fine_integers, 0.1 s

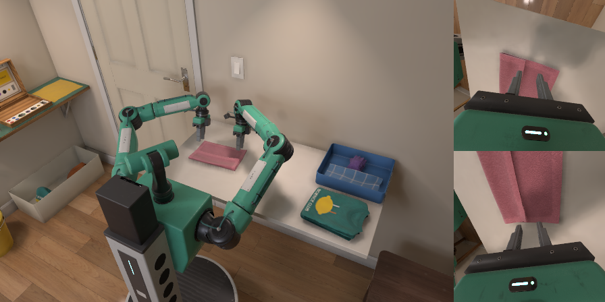R 598 -40 850, -33 -4 -94, 94 10 -33, 32. L 578 183 849, -32 -2 -95, 94 9 -32, 32. Base. Camera -625 -719 1952, 66 41 -63, 49 -87 -5
59808,-4032,84990,-19326,-21541,3729,3162,57824,18304,84902,-19521,-21415,3413,3179,0,0,0

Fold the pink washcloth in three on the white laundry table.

61511,-4473,86278,-20140,-22456,2023,3001,59534,18429,86250,-20386,-22290,1720,3019,-3,7,2
